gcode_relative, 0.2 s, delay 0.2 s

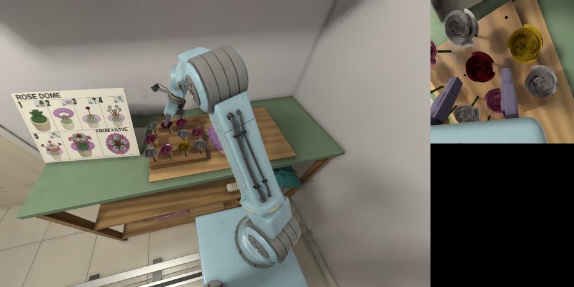R 595 255 920, 12 44 -89, 96 -28 -1, 61. Camera 15 168 1369, 62 -13 -77, -21 -98 0

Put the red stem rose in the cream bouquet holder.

G91 G1 X-0.2 Y0.3 Z-0.4
